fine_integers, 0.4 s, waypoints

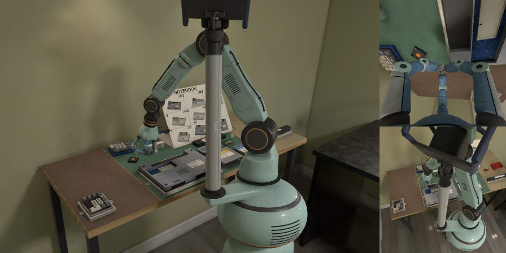R 317 367 934, 14 17 -98, -91 41 -6, 16, tips 0 -18 133, 12 7 133, -14 8 133. Base. Camera -958 622 1617, 86 -32 -39, -33 -94 3
31725,36703,93382,-16031,24486,1010,1621,0,-1771,13301,1205,703,13288,-1448,823,13311,0,0,0

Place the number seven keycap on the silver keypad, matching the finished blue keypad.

22488,47939,93612,-13975,24865,2522,121,0,-1426,13116,993,610,13156,-996,480,13012,-1,4,0
